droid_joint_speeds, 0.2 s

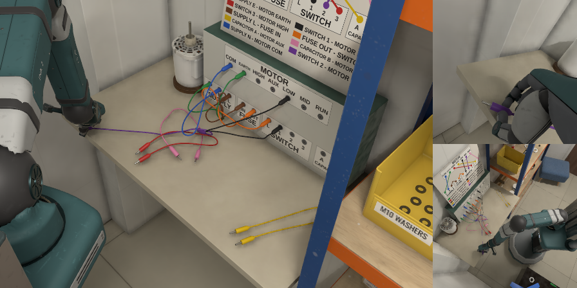R joints -19 66 102 -28 28, 591 216 818, 2 31 -95, 100 -5 0, 1, tips 18 35 106, 19 56 108, 7 45 63. Torso joints 759. Base. Camera -258 -393 1717, 69 19 -70, 27 -96 1

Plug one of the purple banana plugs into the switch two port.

[-0.09, 0.00, 0.00, 0.00, 0.00, 1.00, 0.000, 0.000, 0.000, 0.000, 0.000, 0.000, 0.000, 0.000, 0.000, 0.000, 0.000, 0.000, 0.00]
